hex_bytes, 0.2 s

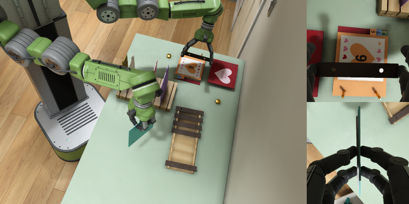R 6 947 488, -2 100 2, 70 3 -71, 0, tips 18 -6 146, 18 8 146, -18 8 146, -18 -6 146. L 281 1117 947, -18 87 -46, -97 -8 23, 126, tips 18 73 146, 18 -72 147, -18 -75 146, -18 74 146. Base. Camera 1219, 5 85 52, 100 -6 0

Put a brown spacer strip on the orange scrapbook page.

800800800800800800FFF80080080080080080080080080080080080056686D75484A82B89B00080080080080080080080080D8008007F2800800800800
